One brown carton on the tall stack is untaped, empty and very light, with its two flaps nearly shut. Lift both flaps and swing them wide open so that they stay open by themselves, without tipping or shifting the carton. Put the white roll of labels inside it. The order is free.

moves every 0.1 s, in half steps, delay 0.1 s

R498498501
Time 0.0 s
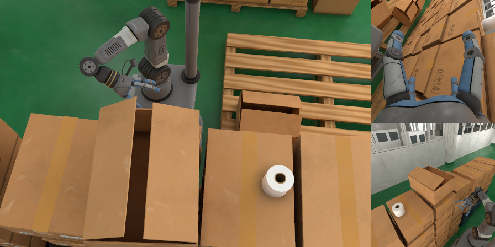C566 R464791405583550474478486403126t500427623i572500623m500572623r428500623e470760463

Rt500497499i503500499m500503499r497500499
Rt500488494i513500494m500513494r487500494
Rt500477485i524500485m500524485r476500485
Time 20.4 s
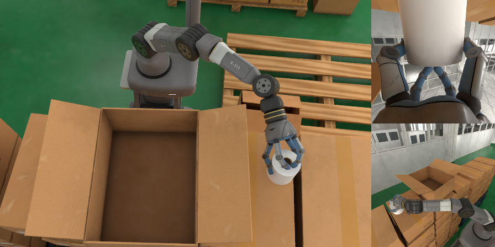C566 R568736326525530408573432498054t500443623i559500623m500511616r489500616e504732424

R483396534490496495500t502515501i470511498
R479398534490496495500t502515501i470511498
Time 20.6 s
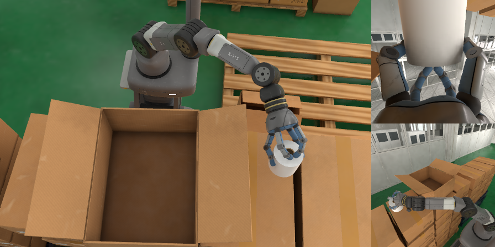C566 R567725329527526407573431502054t500443623i559500623m500511616r489500616e502730426

R473398533490494495500t502515501i470511498
R466400533490496495500t502515501i470511498
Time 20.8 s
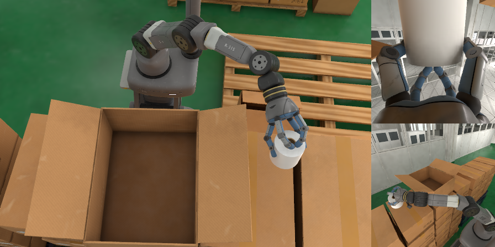C566 R565715332529522407571430506054t500443623i559500623m500511616r488500616e501727428

R458402531491496496500t502515501i470511498
R448406530491496496500t502515501i470511498
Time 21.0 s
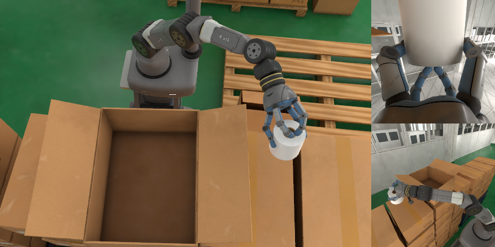C566 R562704335531518407570429509054t500443623i559500623m500511616r488500616e499725430

R435414524t502515501i470511498
R421430513499502498500t502515501i470511498
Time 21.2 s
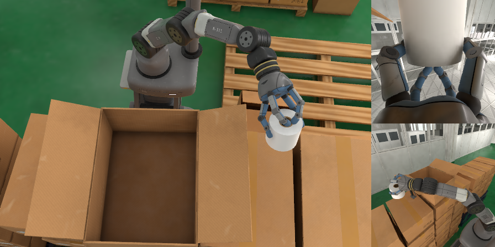C566 R557694338533515407569429513054t500443623i559500623m500511616r488500616e496722431

R408448500503506501500t502515501i470511498
R400472486507508503500t502515501i470511498
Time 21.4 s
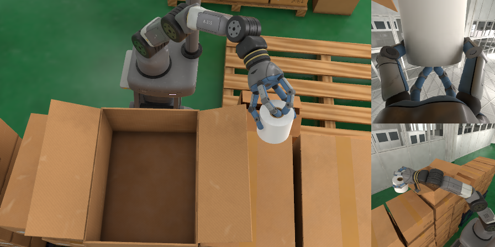C566 R549687340532514406568428513054t500443623i559500623m500511616r488500616e492720432

R395492478510508505500t502515501i470511498
R394508473513510506500t502515501i470511498
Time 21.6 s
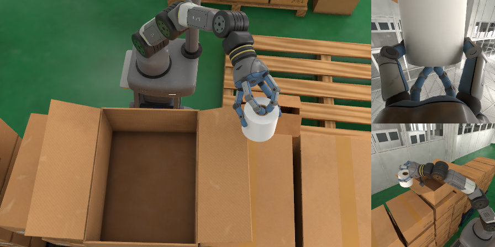C566 R539684339530517406570429509054t500443623i559500623m500511616r488500616e488718432

R399518473515512505500t502515501i470511498
R402526471517510504500t502515501i470511498
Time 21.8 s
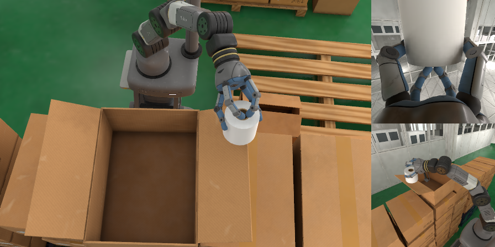C566 R528685336526522406571430504054t500443623i559500623m500511616r488500616e483716433

R406532469517510504500t502515501i470511498
R406538469515510505500t502515501i470511498
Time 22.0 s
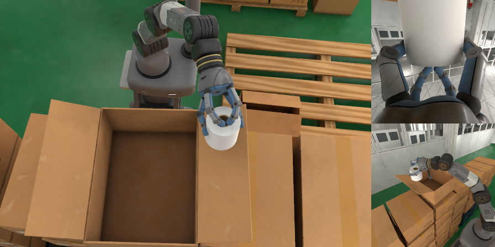C566 R517688332522528407572431497054t500443623i559500623m500511616r488500616e480716432

R408544469515510505500t502515501i470511498
R414550471517510504500t502515501i470511498
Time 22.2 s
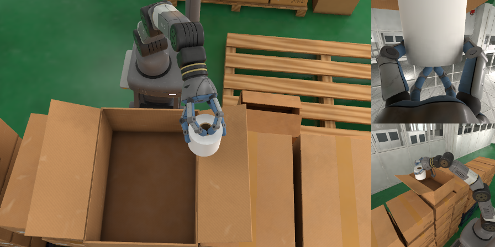C566 R507692329519533408573433490054t500443623i559500623m500511616r488500616e476715431

R420558469518510503500t502515501i470511498
R428568467518510503500t502515501i470511498
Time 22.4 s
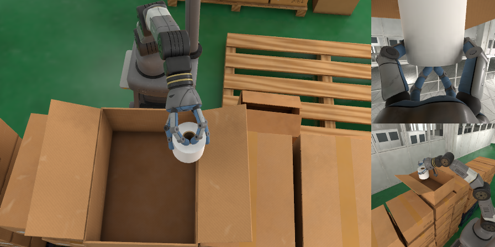C566 R498698325515539409574434484054t500443623i559500623m500511616r488500616e474715431

R437576466518508503500t502515501i470511498
R447580467517506504500t502515501i470511498
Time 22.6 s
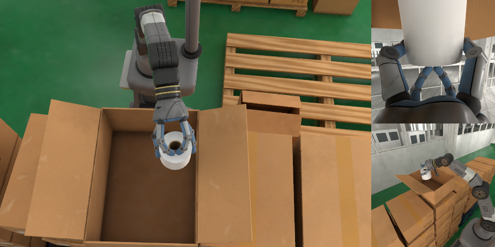C566 R490706321512545412574436477054t500443623i559500623m500511616r488500616e472716429

R453584470517506504500t502515501i470511498
R456586471515506502500t502515501i470511498
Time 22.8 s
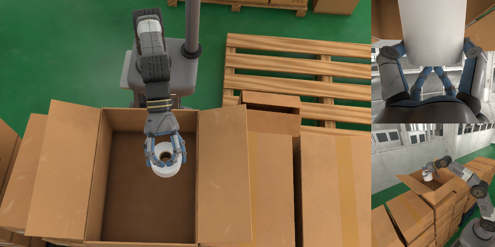C566 R484715317509551414574439472054t500443623i559500623m500511616r488500616e470717427

R459588471515506502500t502515501i470511498
R463588474515506502500t502515501i470511498
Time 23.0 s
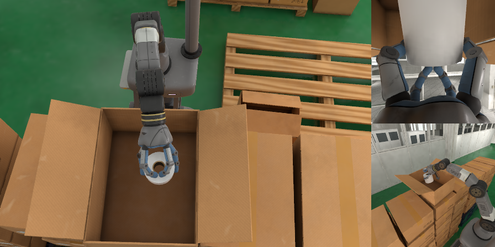C566 R480725314507556417574441467054t500443623i559500623m500511616r488500616e469718424

R468584478514504501500t502515501i470511498
R476574484509502499500t502515501i470511498
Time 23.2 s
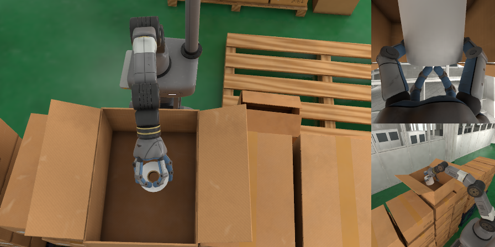C566 R476735311505561421574444462054t500443623i559500623m500511616r488500616e468720421

R487558490504502500500t502515501i470511498
R494544499t502515501i470511498
